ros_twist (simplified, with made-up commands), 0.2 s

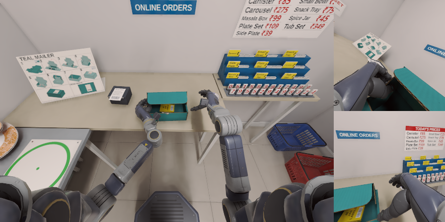R 545 -156 1028, 56 46 -69, 81 -49 32, 89, tips 15 -5 125, 21 99 125, 4 98 125, -12 99 122, -28 99 105. L 597 109 971, 96 -22 -18, -26 -93 -25, 0, tips 16 -39 124, 22 -54 125, 4 -50 125, -12 -53 121, -28 -50 109. Base. Head 0 50. Camera 109 0 1470, 64 0 -77, 0 -100 0

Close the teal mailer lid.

right_twist: {linear: {x: 0.020, y: 0.064, z: 0.078}, angular: {x: -0.42, y: 0.37, z: 0.35}}
right_gripper: {position: 0.088}
right_thumb: {thumb_x: 0.000, thumb_y: 0.000, thumb_z: 0.000}
right_index: {index_x: 0.000, index_y: 0.000, index_z: 0.000}
right_middle: {middle_x: 0.000, middle_y: 0.000, middle_z: 0.000}
right_ring: {ring_x: 0.000, ring_y: 0.000, ring_z: 0.000}
right_little: {little_x: 0.000, little_y: 0.000, little_z: 0.000}
left_twist: {linear: {x: 0.000, y: 0.000, z: 0.000}, angular: {x: 0.00, y: 0.00, z: 0.00}}
left_gripper: {position: 0.000}
left_thumb: {thumb_x: 0.000, thumb_y: 0.000, thumb_z: 0.000}
left_index: {index_x: 0.000, index_y: 0.000, index_z: 0.000}
left_middle: {middle_x: 0.000, middle_y: 0.000, middle_z: 0.000}
left_ring: {ring_x: 0.000, ring_y: 0.000, ring_z: 0.000}
left_little: {little_x: 0.000, little_y: 0.000, little_z: 0.000}
cmd_vel: {linear: {x: 0.000, y: 0.000}, angular: {z: 0.00}}
head: {pan: 0.00, tilt: 0.00}
